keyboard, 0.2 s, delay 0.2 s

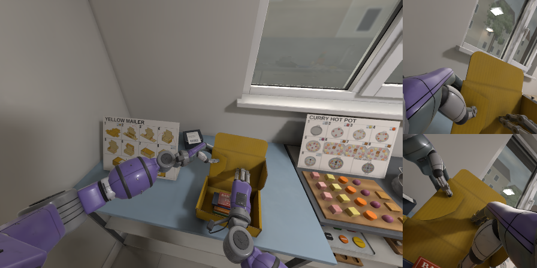R 147 503 320, 22 66 72, 20 -75 63, 96, tips 16 -12 123, 21 106 124, 4 105 125, -13 107 122. L 69 437 403, 87 48 -13, -29 27 -92, 6, tips 16 -39 122, 20 -62 124, 4 -59 123, -12 -59 122. Base. Camera 1395, 0 60 80, 100 0 0

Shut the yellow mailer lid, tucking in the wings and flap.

R> a2 r4 s5 i5 l2 L> a5 s2 z4 thumb 0 4 1 index 0 -3 1 middle 0 -2 0 ring 0 -2 0
